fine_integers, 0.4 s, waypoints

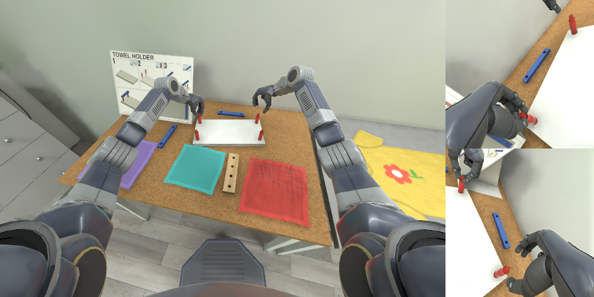R 719 -185 927, 8 3 -100, 83 55 8, 47, tips 15 16 124, 24 77 126, 6 77 125, -10 40 66, -22 39 59. L 718 125 884, 3 -2 -100, -83 56 -4, 0, tips 14 -36 124, 24 -55 125, 5 -48 121, -10 -41 61, -22 -40 55. Base. Head 0 52. Camera 106 -1 1374, 62 0 -78, 0 -100 0
71856,-18455,92655,14556,27247,1033,4666,1538,1566,12414,2372,7734,12563,590,7731,12550,-995,3997,6609,-2156,3870,5947,71796,12528,88360,-14656,27590,-562,23,1446,-3631,12439,2404,-5549,12519,547,-4759,12135,-986,-4122,6127,-2161,-3966,5529,0,0,0,10,9012

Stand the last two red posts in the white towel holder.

72091,-18450,92491,14569,27261,1004,4657,1545,1528,12416,2367,7727,12566,587,7766,12527,-1000,3988,6612,-2144,3858,5962,71959,12745,88073,-14730,27725,-311,0,1554,-4162,12290,2304,-5251,12421,576,-5102,12433,-988,-4140,5903,-2101,-4061,5402,-11,-2,-1,11,9009
